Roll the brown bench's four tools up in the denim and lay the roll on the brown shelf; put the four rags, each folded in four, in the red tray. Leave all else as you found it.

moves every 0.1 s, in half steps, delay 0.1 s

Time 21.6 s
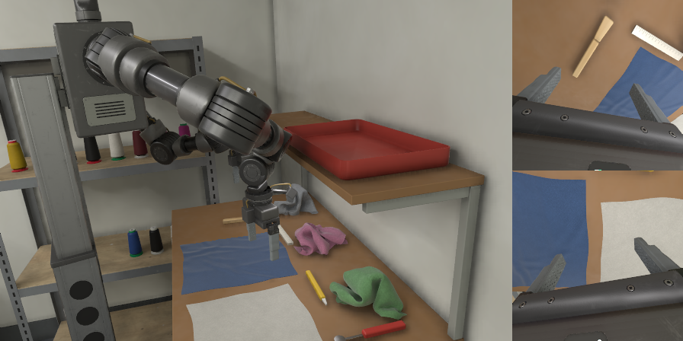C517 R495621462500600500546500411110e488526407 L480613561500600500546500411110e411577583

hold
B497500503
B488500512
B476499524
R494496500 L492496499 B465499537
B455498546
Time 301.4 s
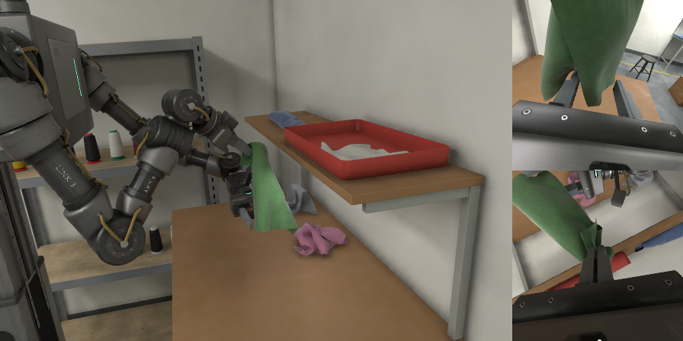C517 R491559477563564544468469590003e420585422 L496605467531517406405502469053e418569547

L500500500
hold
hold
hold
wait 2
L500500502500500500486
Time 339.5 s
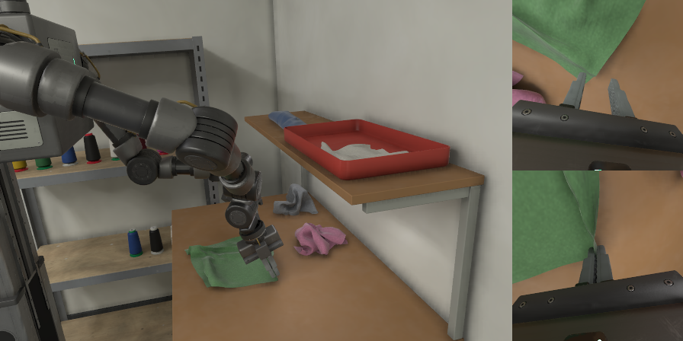C517 R502645469534594508592465520002e473537418 L487639536513599503445505583037e403581536

L508500495496468504500
L510500495496462504500
L510502495496462502500
L510502495496464502500
L508502497496464504500
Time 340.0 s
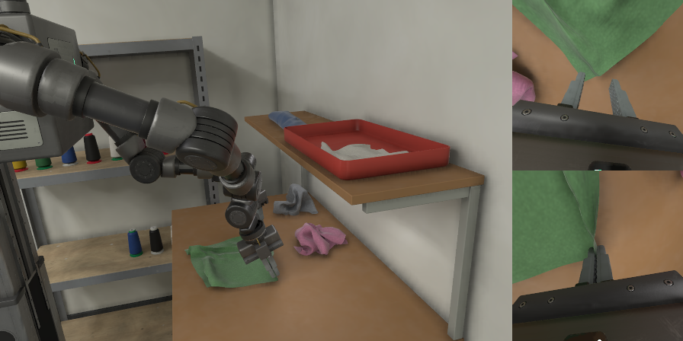C517 R502645469534594508592465520002e473537418 L490639535510599502423506564040e406579535

L508502497496462504500
L510502497496462504500
L508502495498464504500
L508502495498464502500
L508504495498464502500
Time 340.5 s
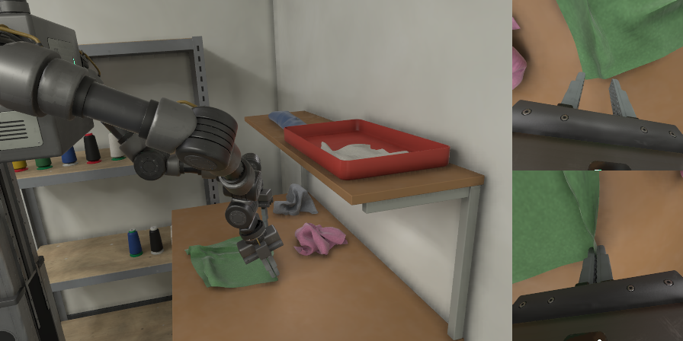C517 R502645469534594508592465520002e473537418 L492640534506600501406505534040e411576532

L508506497498462504500
L508508497498462504500
L508508497498464504500
L508508495498464504500e525480482
L508506497500466504500
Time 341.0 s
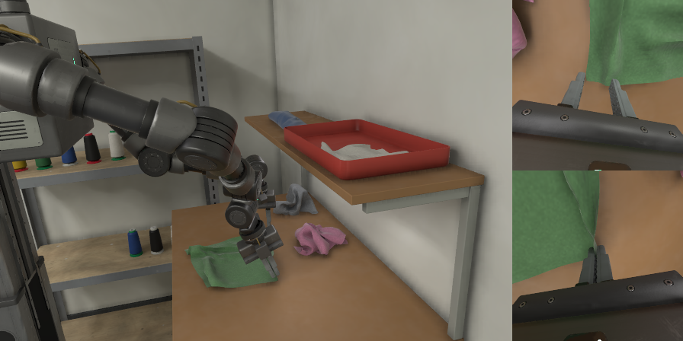C517 R502645469534594508592465520002e473537418 L494642533503600501400503504040e416572530

L506506496500472504500
L504504498500480502500
hold
L500500500500496500500
hold
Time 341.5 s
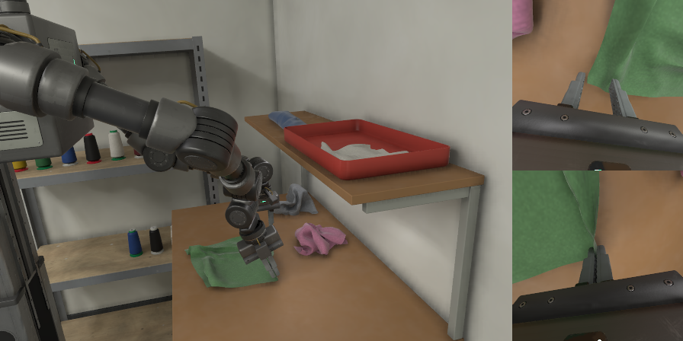C517 R502645469534594508592465520002e473537418 L496643532500600500402500479040e421568527

hold
hold
L500504500
L500508500
L500510500
L500510500
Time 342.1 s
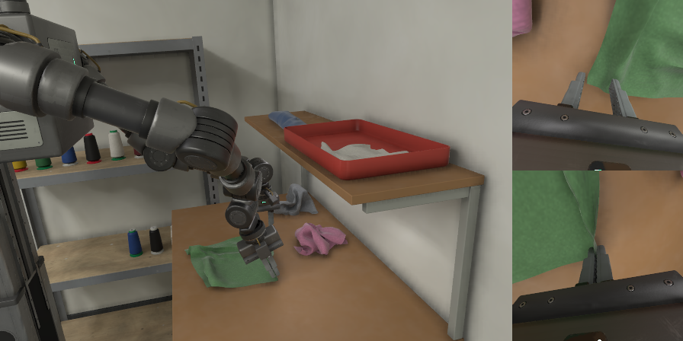C517 R502645469534594508592465520002e473537418 L496644532500600500402500479040e422568527

L498510498
L500510498
L500512500
L500512500
L498512500
